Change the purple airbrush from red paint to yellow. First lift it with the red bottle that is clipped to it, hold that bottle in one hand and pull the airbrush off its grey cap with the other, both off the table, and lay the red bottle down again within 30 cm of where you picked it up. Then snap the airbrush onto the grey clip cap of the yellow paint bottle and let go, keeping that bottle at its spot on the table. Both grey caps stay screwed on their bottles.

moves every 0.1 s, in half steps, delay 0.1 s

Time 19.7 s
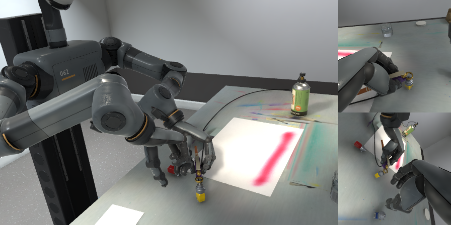C524 R491602387515598486569500572036t516520624i526573624m506573625r487540566e386575391 L510620418496590456400498504009t517466623i525441625m506440624r487444621e496585531

L502512502
L502514502
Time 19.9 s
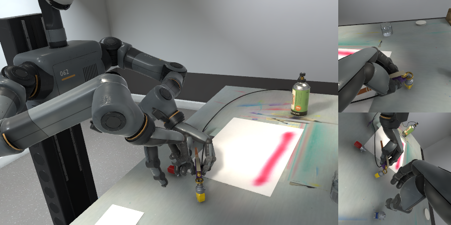C524 R491602387515598486569500572036t516520624i526573624m506573625r487540566e386575391 L510621418496589455400498504009t517466623i525441625m506440624r487444621e496586531

L500514500
L500514500
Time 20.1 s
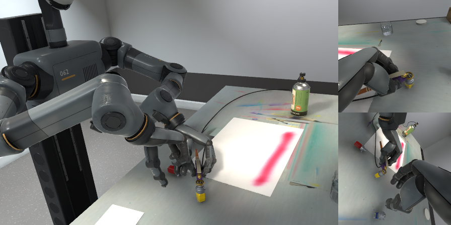C524 R491602387515598486569500572036t516520624i526573624m506573625r487540566e386575391 L510623418496589455400498504009t517466623i525441625m506440624r487444621e496587531

L500514500
L500510500
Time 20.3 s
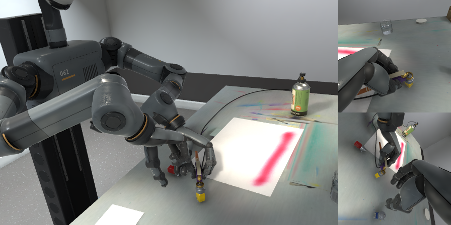C524 R491602387515598486569500572036t516520624i526573624m506573625r487540566e386575391 L510624418496589455400498504009t517466623i525441625m506440624r487444621e495588531

L500506502
hold
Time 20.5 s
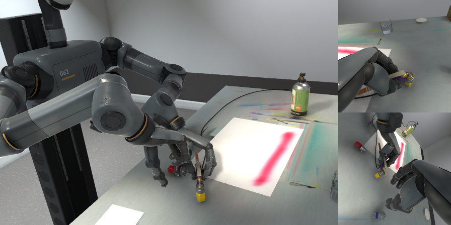C524 R491602387515598486569500572036t516520624i526573624m506573625r487540566e386575391 L510625418496589455400498504009t517466623i525441625m506440624r487444621e495588532

L500504500
hold
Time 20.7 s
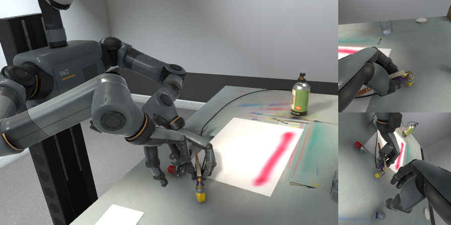C524 R491602387515598486569500572036t516520624i526573624m506573625r487540566e386575391 L510625418496589455400498504009t517466623i525441625m506440624r487444621e495588532

L500504500500500500500
hold
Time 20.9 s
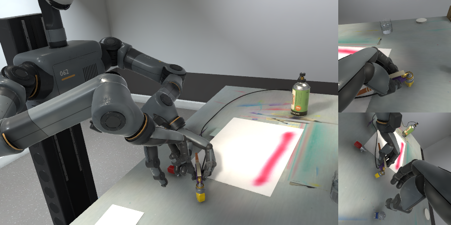C524 R491602387515598486569500572036t516520624i526573624m506573625r487540566e386575391 L510625418496589455400498504009t517466623i525441625m506440624r487444621e495588532

Lt502477491i499515494m500507497r500504498
Lt500492498i500505498m500503499r500501500
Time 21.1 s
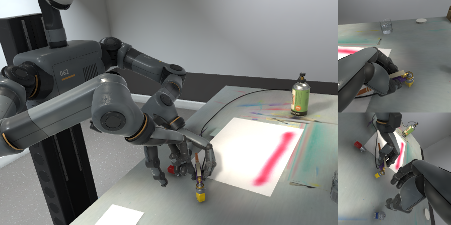C524 R491602387515598486569500572036t516520624i526573624m506573625r487540566e386575391 L510625418497589455400498504009t517466623i525441625m506440624r487444621e495588532

Lt500501500i500499500m500499500r500499500
Lt500501500i500499500r500498500
